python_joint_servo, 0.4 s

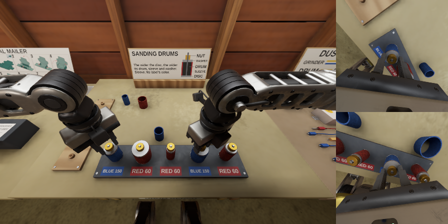R joints 86 39 -86 136 -91 93 -113, 281 -106 936, 0 0 -100, 50 -87 0, 32. L joints 90 60 -90 141 90 -90 129, 282 187 936, 0 0 -100, 74 -67 0, 33. Torso joints 392. Base. Head 0 47. Camera 120 0 1265, 68 0 -73, 0 -100 0
right.servo_j([1.501, 0.682, -1.509, 2.366, -1.596, 1.624, -1.981])
right.gripper.move(0.032)
left.servo_j([1.568, 1.039, -1.574, 2.454, 1.570, -1.569, 2.248])
left.gripper.move(0.033)
torso.move(0.392)
base.move(0.000, 0.000, 0.000)
head.move(0.000, 0.820)

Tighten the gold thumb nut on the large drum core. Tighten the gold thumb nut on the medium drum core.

right.servo_j([1.517, 0.682, -1.520, 2.365, -1.588, 1.615, -1.882])
right.gripper.move(0.014)
left.servo_j([1.555, 1.042, -1.554, 2.454, 1.572, -1.577, 2.816])
left.gripper.move(0.022)
torso.move(0.391)
